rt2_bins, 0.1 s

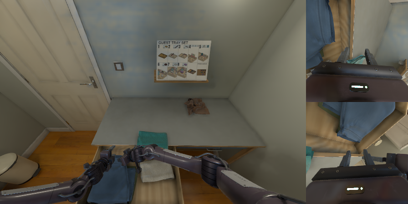R 385 212 866, 15 66 -73, -71 59 39, 39. L 415 272 898, 76 -6 -64, 64 0 76, 50. Base. Head 0 43. Camera 138 3 1617, 73 0 -68, 0 -100 0

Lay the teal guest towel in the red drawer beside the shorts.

0 132 125 129 131 110 132 164 128 128 128 128 128 128 139 128 128 128 128 128
